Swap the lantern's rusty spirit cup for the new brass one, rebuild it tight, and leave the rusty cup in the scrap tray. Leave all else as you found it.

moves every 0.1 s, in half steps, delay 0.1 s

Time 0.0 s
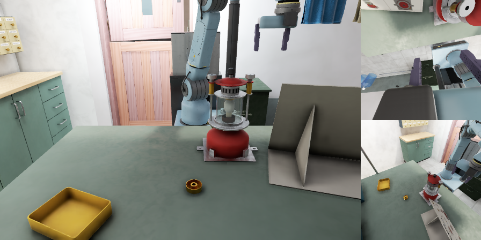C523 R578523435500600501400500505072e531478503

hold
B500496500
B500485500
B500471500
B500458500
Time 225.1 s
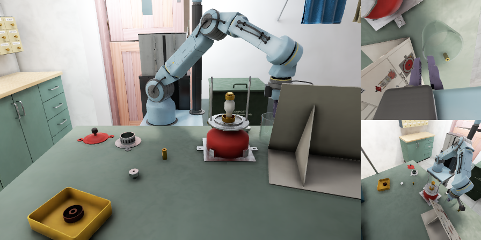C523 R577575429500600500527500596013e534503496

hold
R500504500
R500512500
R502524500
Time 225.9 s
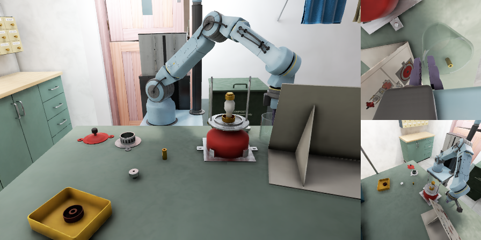C523 R577584430500600500527500596013e535505495

hold
hold
R498500500500500500487
hold
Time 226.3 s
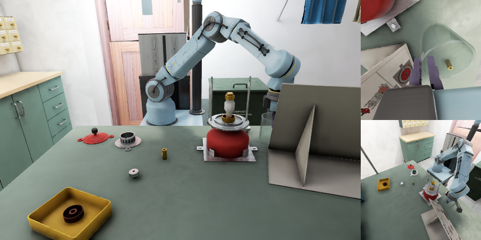C523 R577585430500600500527500596013e536505495

hold
hold
hold
hold
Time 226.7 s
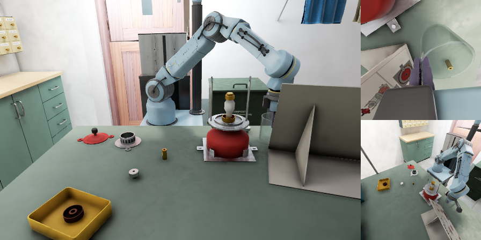C523 R577585430500600500527500596003e536505495

hold
hold
R500486500
R500468500
R494442499500498500500
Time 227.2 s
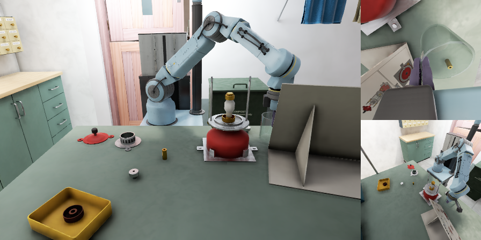C523 R577583430500600500527500596003e536505496

R489420496500496500500
R481398493500494498500
R477388490500494500500
R475384490500494500500
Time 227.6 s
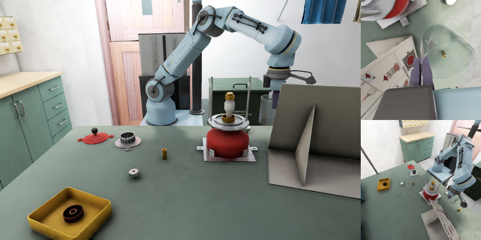C523 R574564429500600500524500597003e530500497

R475386490500492500500
R473382489500492500500
R473386489500492500500
R468386488500492500500
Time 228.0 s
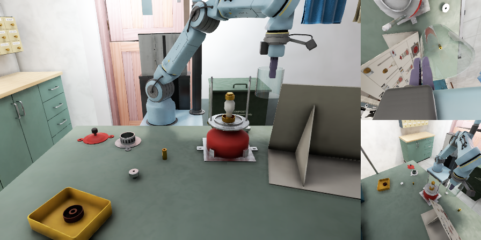C523 R569539427500600500518500598003e524496495

R458390484500492500500
R447402478500492500500
R436418472502492502500
R422454468502492502500
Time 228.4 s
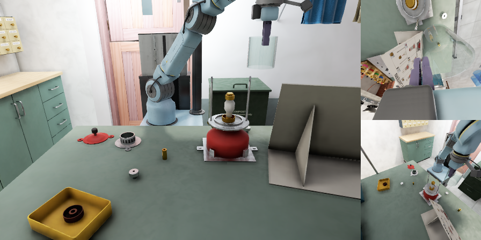C523 R559515423500600499511500599003e519497488

R413488462500494500500
R418512469500494500500
R432528472500494500500e459472513
R457536480
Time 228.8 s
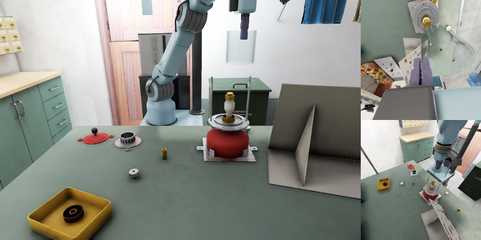C523 R541514415500600500506500600003e511495484

R477536492500498500500
R494546499
R498556500
R502566500
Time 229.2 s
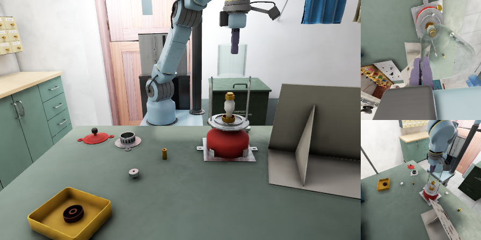C523 R536523413500600500505500600003e506491487

R502568500
R500570500
R500570500
R502566500
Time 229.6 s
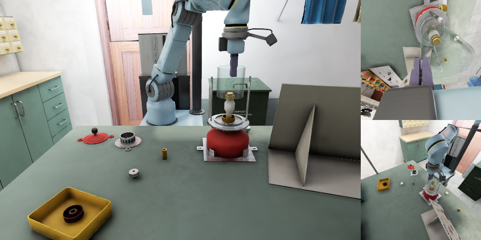C523 R537539413500600500505500600003e507490490

R502564500
R500552500
R500532502
R500516502
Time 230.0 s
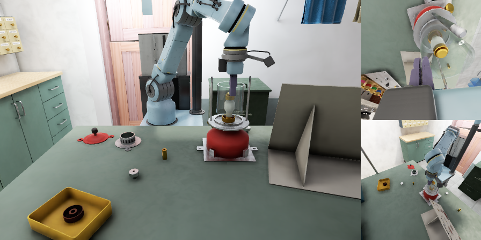C523 R537552413500600500505500600003e508490490

hold
hold
hold
R498506500
R498516502
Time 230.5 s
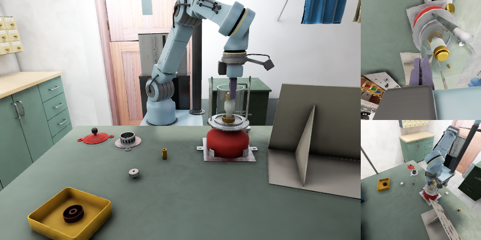C523 R537553414500600500505500600003e508490490

R500520502
R500520502
R500518500
R500514500
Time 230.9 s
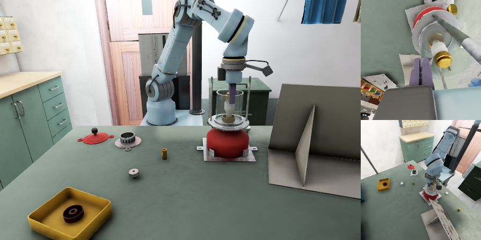C523 R536558414500600500505500600003e508490490

hold
hold
hold
R500502500500500500510
R500502500500500500507
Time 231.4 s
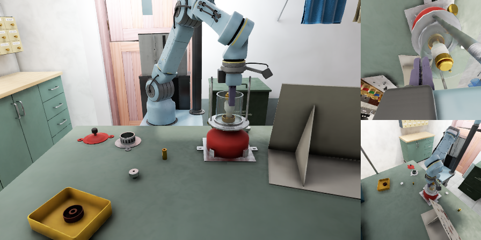C523 R536559414500600500505500600003e509491490

hold
hold
R500494500
R499484496
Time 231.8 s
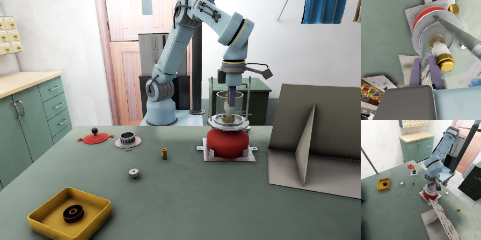C523 R536559414500600500505500600015e509491489

R499462494
R498436498
R491424503
R479422504500498500500
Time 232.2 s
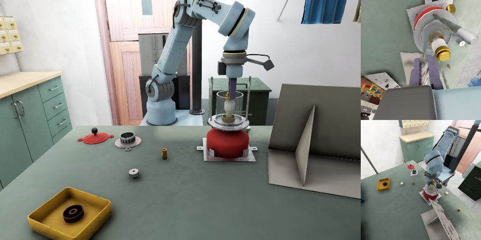C523 R536551413500600500505500600013e508490490

R462424507500494500540
R445428513500492500540
R430448518500494500540
R423484519500494500538
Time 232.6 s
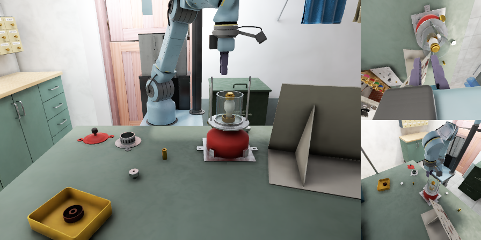C523 R528534415500600500501500600025e502487493

R417518520500494500500
R411544521500494502500
R407562522500492502500
R409568522500492500500
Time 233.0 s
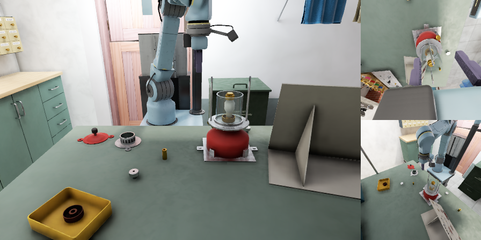C523 R510536419500600500496500600063e492481500

R411572521500492500500
R413572519500494500500
R413576519500494500500
R413576521500492500500
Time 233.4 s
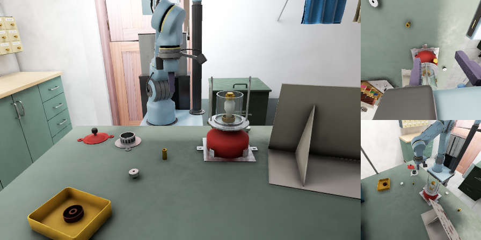C523 R490552424500600500490500600063e485479503

R413576521500492502500
R413576521500494502500
R413574519502494500500
R413574519502494500500
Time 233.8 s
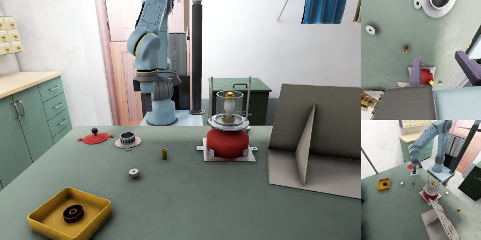C523 R471569428500600499485501599063e481479501

R422570518500494500500
R432564516500494502500
R451554512500496502500
R477540504
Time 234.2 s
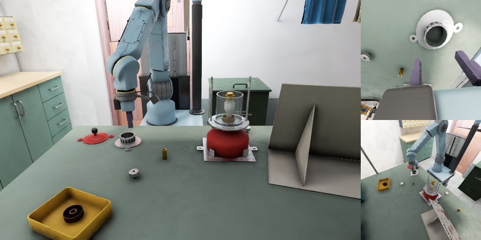C523 R453584432500600500480500598063e477482493

R494522501
R500508500500500500500
hold
hold
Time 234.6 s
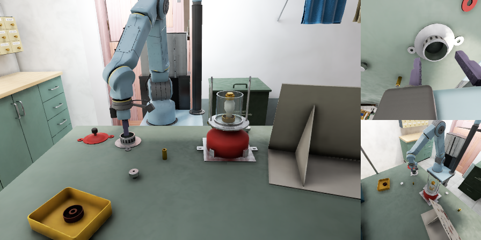C523 R450590433500600500479500598063e475484489

R500508500
R500520502
R500534502
R500542502
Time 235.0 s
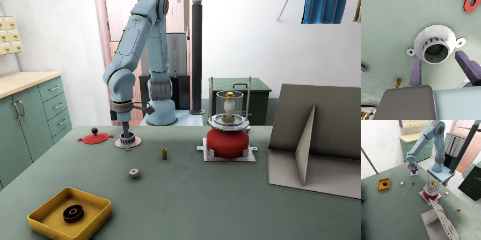C523 R450593433500600500479500598063e475484488

R499536504
R499524506
R499510506
hold
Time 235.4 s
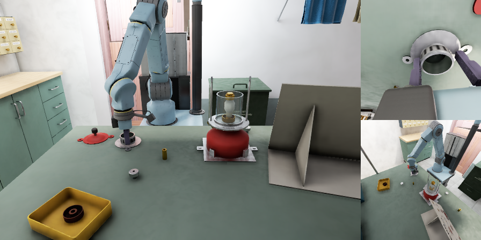C523 R450600434500600500479500598063e475487483

R500500500
R500500500500500500460
R500500500500500500460
R500500500500500500460
R500500500500500500460
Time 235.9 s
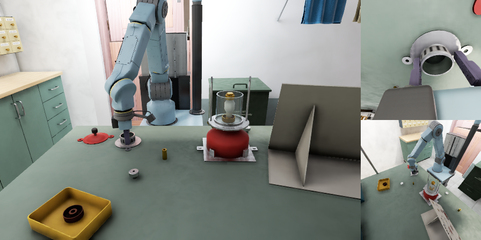C523 R450600435500600500479500598057e475487483

R500500500500500500490
R500500500500500500490
R500500500500500500490
hold
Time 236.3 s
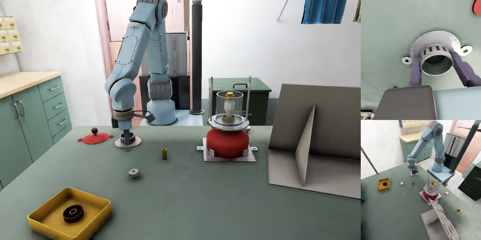C523 R450600435500600500479500598053e475487483

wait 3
R500488500
R502474498500498500500
R514452499500492500500
R529434497500486500500
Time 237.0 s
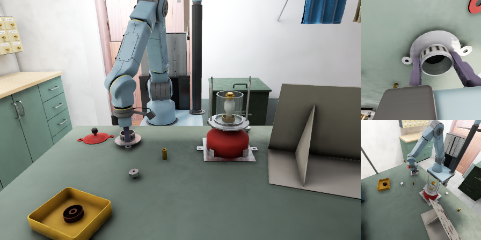C523 R450596434500600500478500597053e475486485

R549420497500478500500
R564414493500470500500
R570412492500466500500
R570412492500466500500
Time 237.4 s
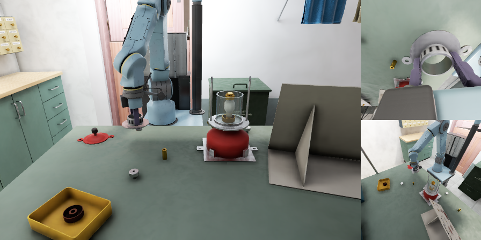C523 R462578433500600500460500592053e477480497

R571412490500466500500
R571410490500466500500
R568414492500466500500
R572412493500464500500
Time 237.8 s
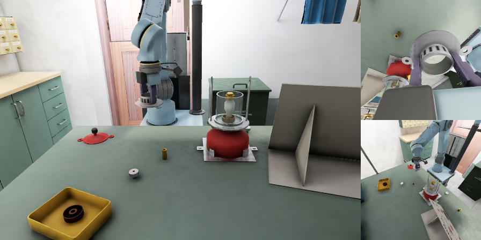C523 R477558431500600500438500578053e478477507

R574414493500464500500
R577418491500466500500
R583426490500466500500
R590436488500464500500
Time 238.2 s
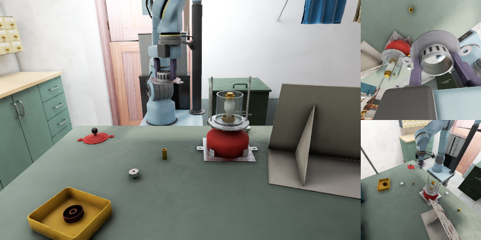C523 R494539429500600500419500559053e480476510

R598446487500462500500
R602462488500464500500
R608480487500464498500
R610496487500466498500
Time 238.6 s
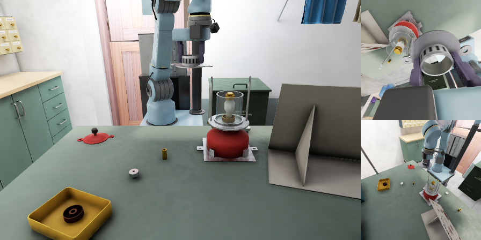C523 R516529427500600500406500534053e486478505

R608504487500468500500
R594508488500472500500e551526466
R573510491500478500500
R548512494500486500500
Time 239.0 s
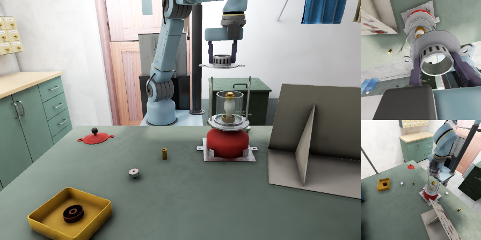C523 R539530424500600500401500511053e497484496

R523512496498492498500
R511516498
R502510500500500500500
hold
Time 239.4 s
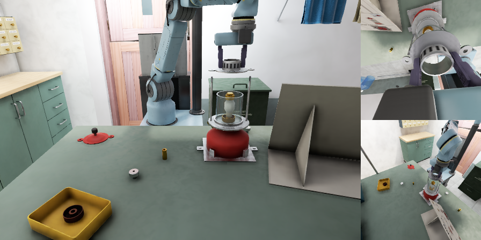C523 R544533423501600500400501506053e501486494

hold
R500508500
R500516500
R500520500
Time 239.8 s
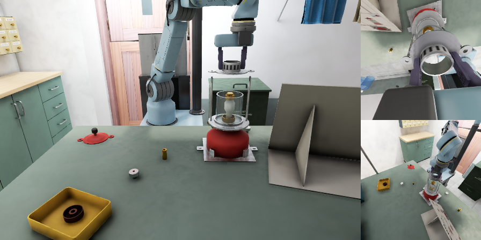C523 R544534423500600500400500506053e501486494

R500518500
R500516500
R500514500
hold
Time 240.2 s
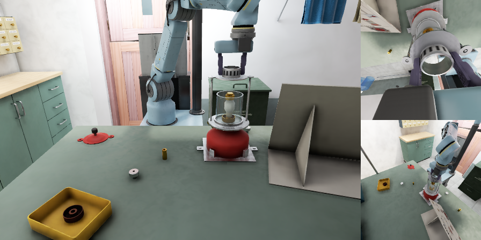C523 R544538423500600500400500506053e501486494

R500502500
hold
hold
R500510500
R500520500
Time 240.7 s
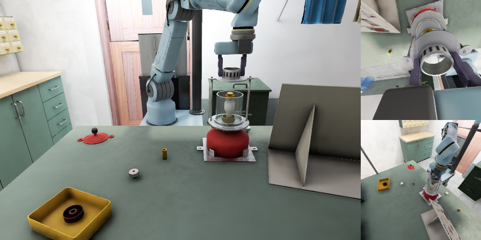C523 R544539423500600500400500506053e501486494

R500532500
R500538500
R500538498
R500532500
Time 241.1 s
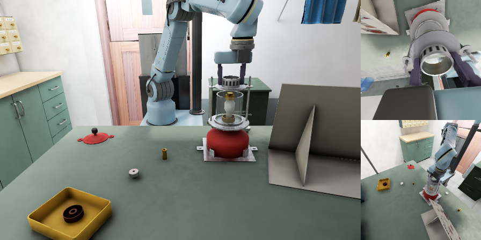C523 R544547423500600500400500506053e501486494

R500524500
R500516500
R500508500
hold
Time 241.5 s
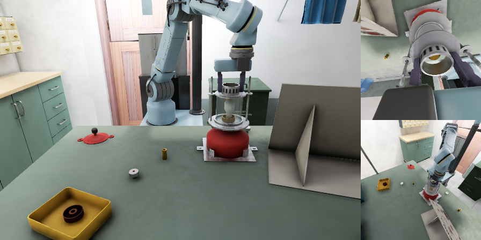C523 R544551423500600500400500506053e501486493

hold
R500502500500500500510
hold
hold
hold
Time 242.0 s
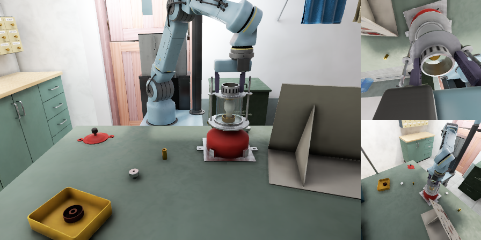C523 R544551423500600500400500506063e502486493

R502494500
R506482499
R506458499
R502432500
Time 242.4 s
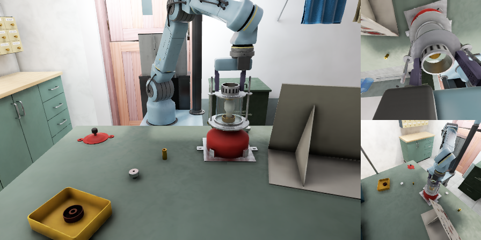C523 R544550423500600500400500506063e502486493

R501422504
R506434509
R520454522
R540478538
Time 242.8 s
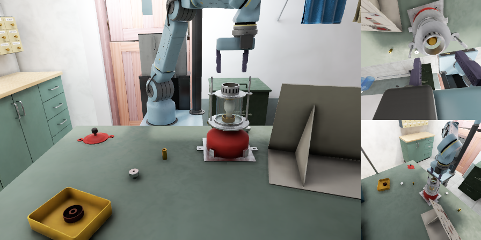C523 R545535424500600500400500506063e501486494

R563506548500500500460
R583536549
R592560541
R592576531
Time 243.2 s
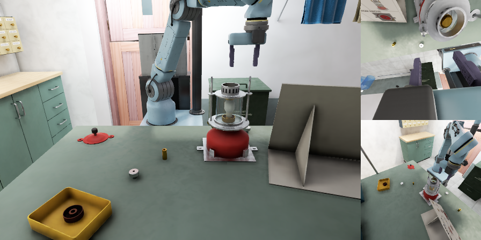C523 R558535433500600500400500506055e506486497

R586584519
R583590515
R581592510
R579592510500498500500
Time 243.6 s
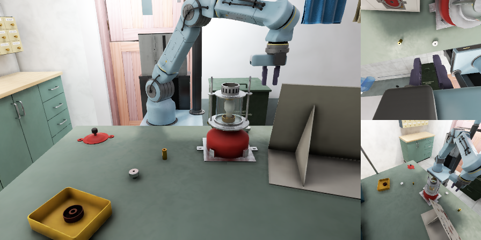C523 R577553439500600500400500506023e517493494

R579590510
R579590510
R576588509
R568578508500500498500
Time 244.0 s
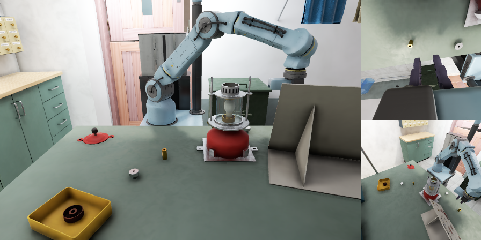C523 R595574441499600500400499505023e532505490

R548562506
R524546504
R506526501
hold
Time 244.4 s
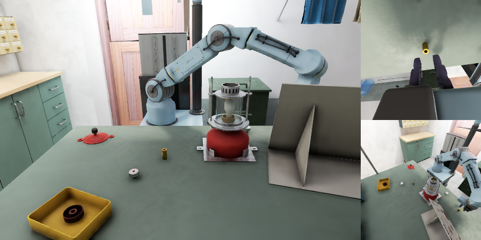C523 R606588443500600500400500505023e540515488

hold
hold
R500500498
R500502500
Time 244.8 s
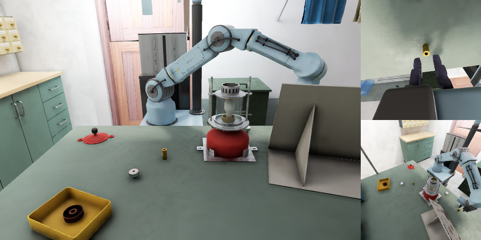C523 R606590443500600500400500505023e541515488

R500508500
R500518500
R498532500
R496540499
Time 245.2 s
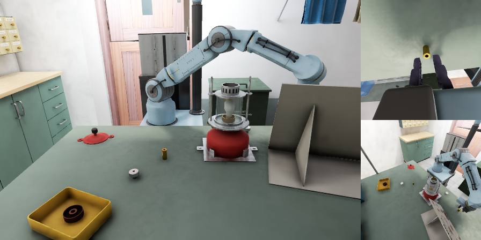C523 R606592443500600500400500505023e541516487

R494534499
R494524501
R496510501
hold
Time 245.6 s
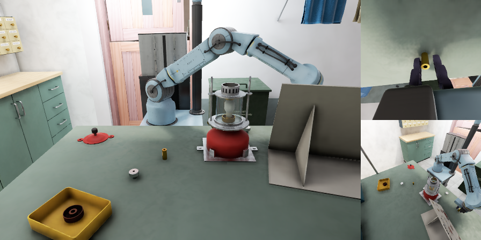C523 R604599443500600500400500505023e542517486

hold
R500500500500500500477
hold
hold
hold
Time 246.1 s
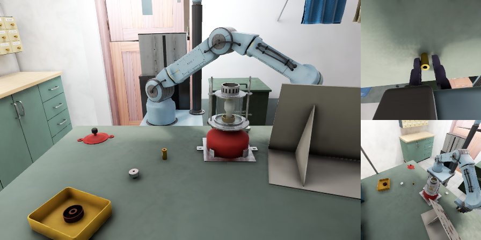C523 R604599443500600500400500505017e541517486

hold
hold
hold
hold
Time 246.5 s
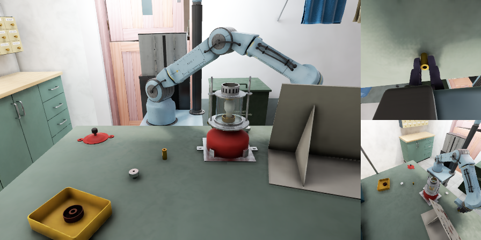C523 R604599443500600500400500505014e541517486

R500488500
R498474500
R489450496
R475432490
